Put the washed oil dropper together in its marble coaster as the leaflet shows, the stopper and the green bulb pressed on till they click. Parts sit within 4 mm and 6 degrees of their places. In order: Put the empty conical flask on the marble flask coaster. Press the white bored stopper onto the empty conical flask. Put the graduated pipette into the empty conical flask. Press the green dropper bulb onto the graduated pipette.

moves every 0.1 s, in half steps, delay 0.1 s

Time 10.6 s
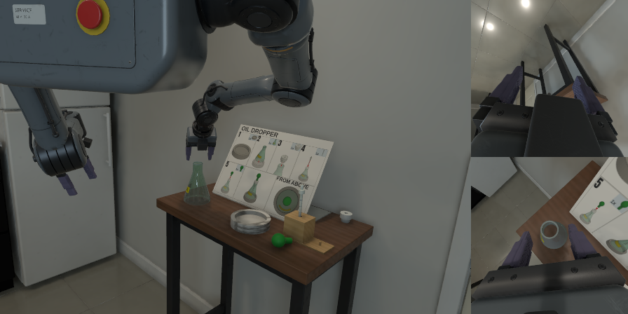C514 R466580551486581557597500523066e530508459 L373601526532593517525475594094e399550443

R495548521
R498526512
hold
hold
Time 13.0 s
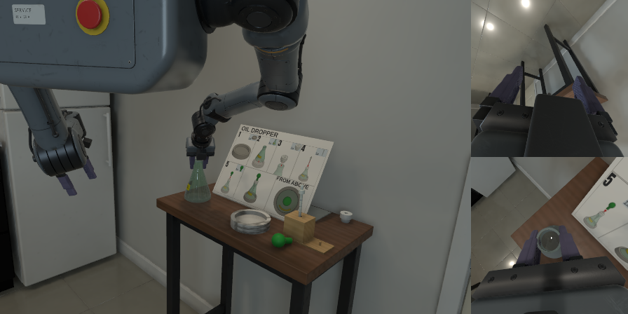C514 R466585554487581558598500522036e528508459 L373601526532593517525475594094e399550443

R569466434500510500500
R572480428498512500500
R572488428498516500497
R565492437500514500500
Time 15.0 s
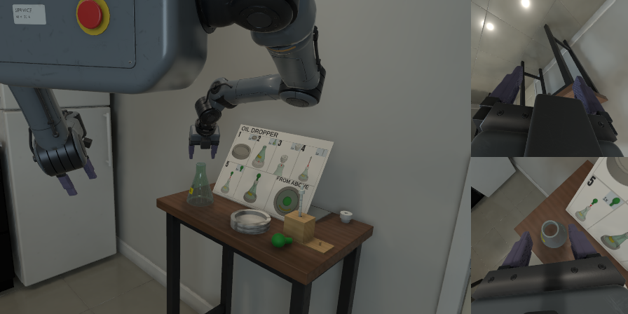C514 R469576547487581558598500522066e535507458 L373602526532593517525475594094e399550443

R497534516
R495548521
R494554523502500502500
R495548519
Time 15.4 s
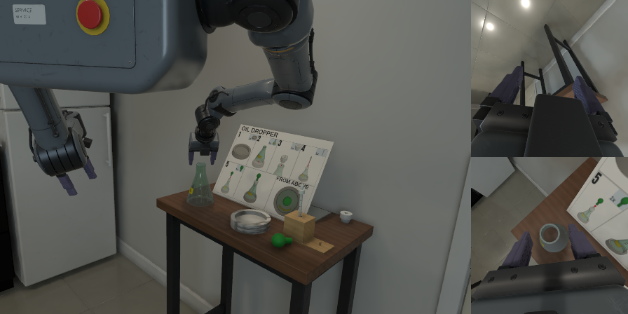C514 R468584551487581558598500522066e531508458 L373601526532593517525475594094e399550443

R498536514
R498518510
hold
hold
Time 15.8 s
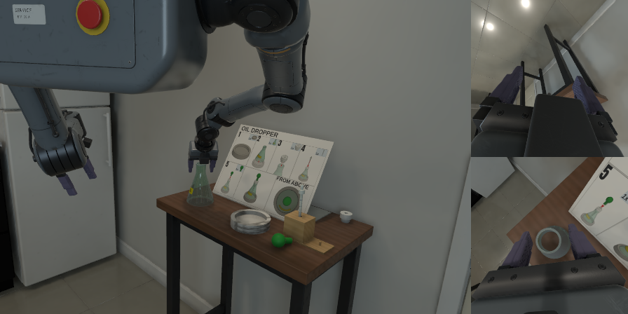C514 R468591554487580558598500522066e525511459 L373601526532593517525475594094e399550443

R500500498500500500463
hold
hold
hold
hold
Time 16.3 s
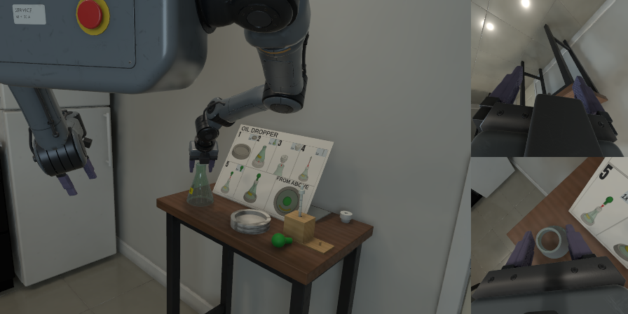C514 R468591554487580558598500522051e526511459 L373601526532593517525475594094e399550443

hold
hold
hold
hold
R500500500500500500490
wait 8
R502478498
R507458493500502500500
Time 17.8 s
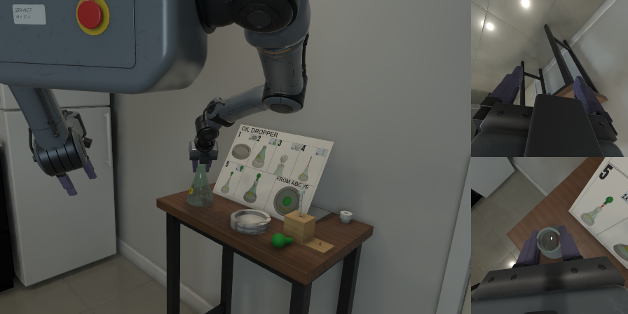C514 R468590553487580558598500522035e527510459 L373601526532593517525475594094e399550443

R530450474500506500500
R555456450500508500500
R569468436500510500500
R571480432500512500500
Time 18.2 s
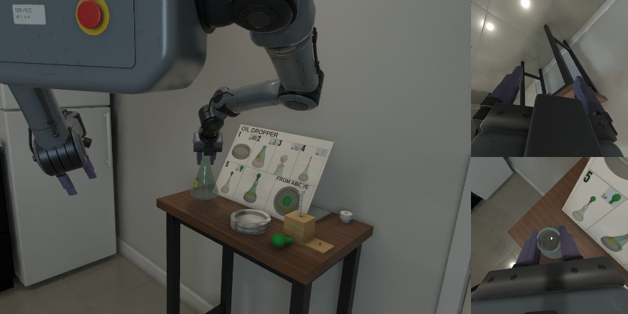C514 R474581548489580559598500518035e537508456 L372601526532593517525475594094e399550443

R572486430500514500500
R574488431500514500500
R574492429498514500500
R574494429498516500500
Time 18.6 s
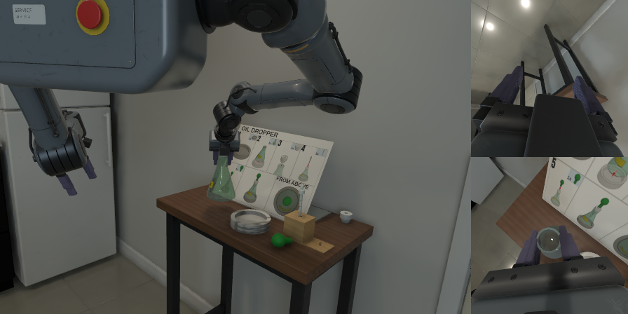C514 R490577533495580560600500509035e555508445 L373601526532593517525475594094e399550443

R574498431500516500500
R574502429500514500500
R574506431500510500500
R567512438500508500500
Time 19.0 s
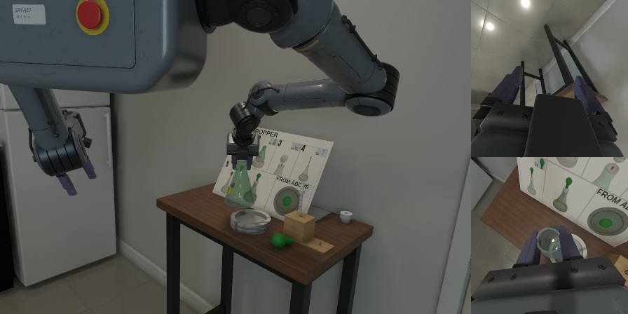C514 R506576517501580560600500497035e568507431 L373601526532593517525475594094e399550443

R545522459500506500500
R519528481
R505520495
hold
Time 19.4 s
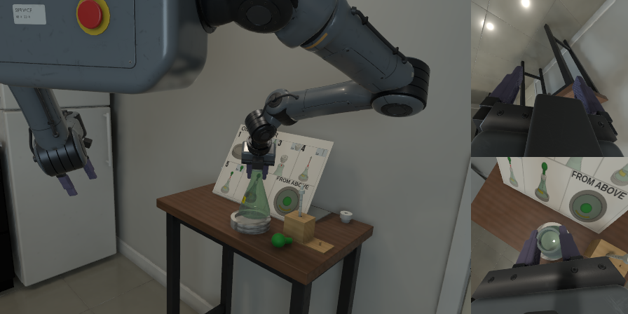C514 R516581507504580560600500493035e575505421 L373602526532593517525475594094e399550443

R502500500
hold
R498496502
R491484507
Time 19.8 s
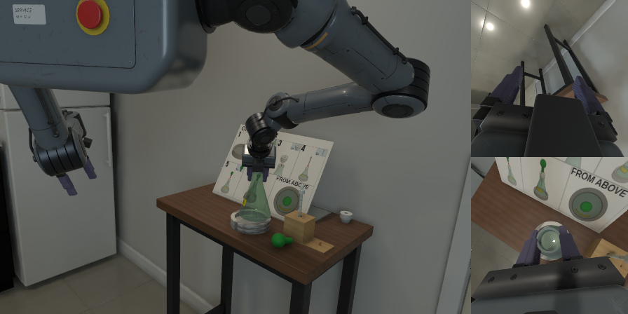C514 R516582507504580560600500493035e575506420 L373601526532593517525475594094e399550443

R484474510
R487494508
R491520505
R496520501
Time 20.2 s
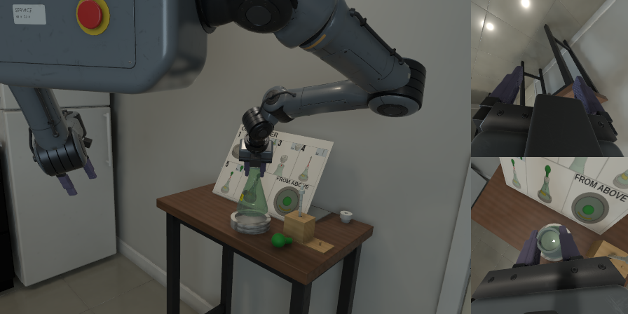C514 R514580509504580560600500493035e574507423 L373601526532593517525475594094e399550443

hold
R502500500
hold
hold
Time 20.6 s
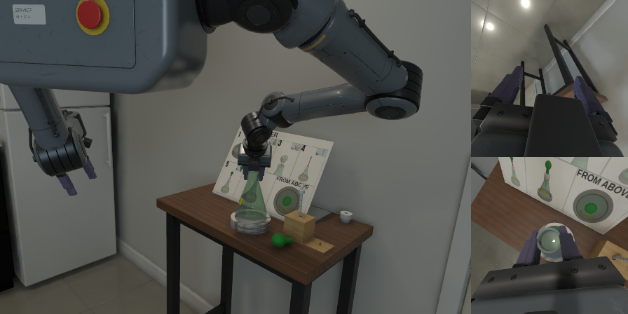C514 R514582509504580560600500493035e573507423 L373601526532593517525475594094e399550443

R500504500
R500508500
R500516500
R500520500
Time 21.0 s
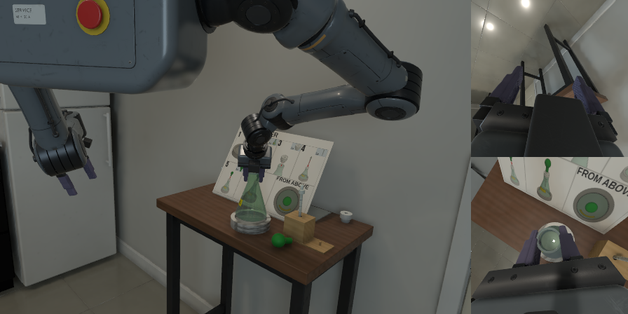C514 R514583509504580560600500493035e573507423 L373601526532593517525475594094e399550443

R500520500
R500516500
R500510500
hold
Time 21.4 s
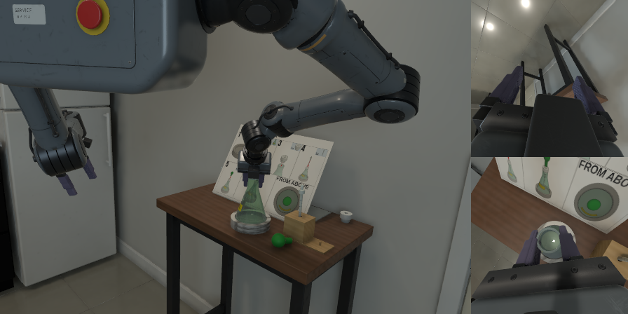C514 R514587509504580560600500493035e573509422 L373601526532593517525475594094e399550443

hold
R500500500
hold
hold
hold
R500500500500500500530
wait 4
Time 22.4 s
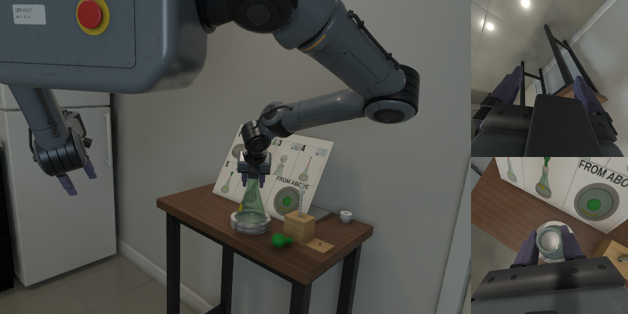C514 R514587509504580560600500493048e573509423 L373601526532593517525475594094e399550443

hold
hold
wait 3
R501478494
R502452488500502500500
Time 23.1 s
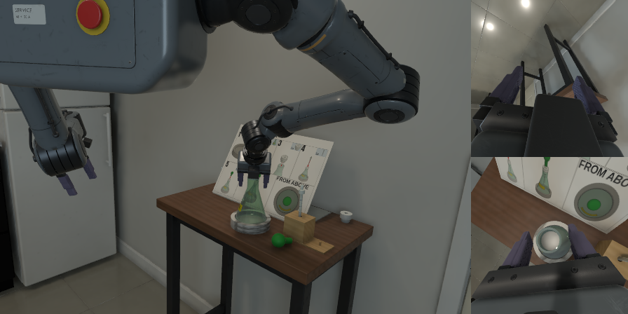C514 R513585509504580560600500493065e573508422 L372601526532593517525475594094e399550443

R513428482500506500500
R528418478500510500500
R556428479498512500500
R582450479498512500496
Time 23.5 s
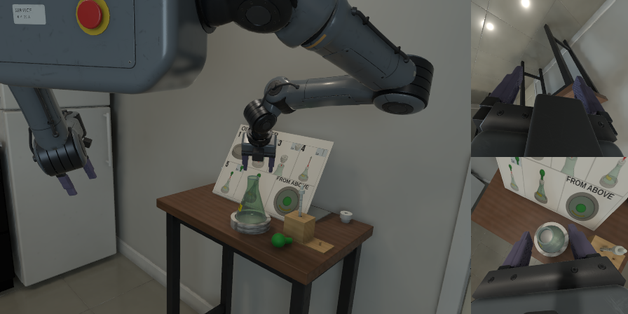C514 R518571505507580560599501488065e576504420 L373601526532593517525475594094e399550443

R600476483500514500500
R605502486500516500494
R605520492498516500500
R606526497500516500500
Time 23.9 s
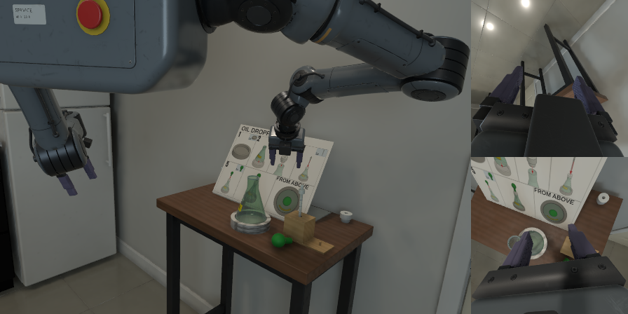C514 R540568501513581558597500477064e583497409 L373602526532593517525475594094e399550443

R605530501500516500500
R605532502500518500500
R604530510500518500500
R600528518500516500500e502494500
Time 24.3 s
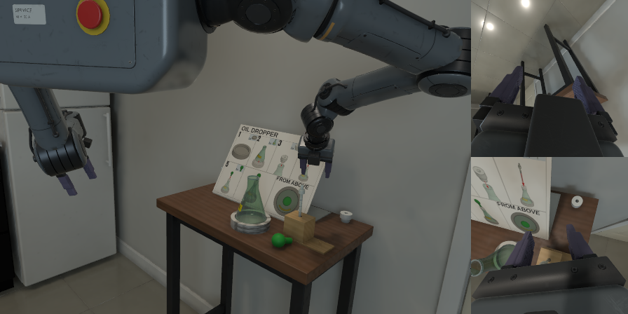C514 R563574502520581555594500465059e586494401 L373601526532593517525475594094e399550443

R598524532500516500500
R592524547500516500500
R576534555500516500500
R562550556500514498500
